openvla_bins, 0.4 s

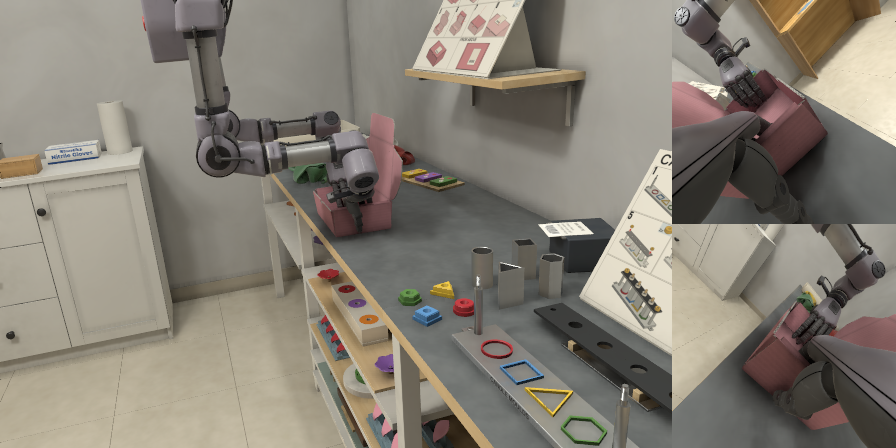R 59 7 1457, 22 86 47, -26 -41 88, 5, tips 16 42 123, 22 61 126, 5 61 127, -12 62 123, -32 64 111. L 15 -61 1684, 19 93 32, -17 -29 94, 96, tips 15 12 123, 25 -97 126, 5 -105 126, -16 -106 122, -39 -101 104. Base. Camera 1318, -8 -94 -33

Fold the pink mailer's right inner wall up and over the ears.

128 128 128 121 129 127 0 128 128 128 128 128 128 128 128 128 128 128 128 129 127 128 128 128 128 128 128 128 255 128 128 128 128 128 128 128 128 128 128 128 128 128 128 128 128 128 128
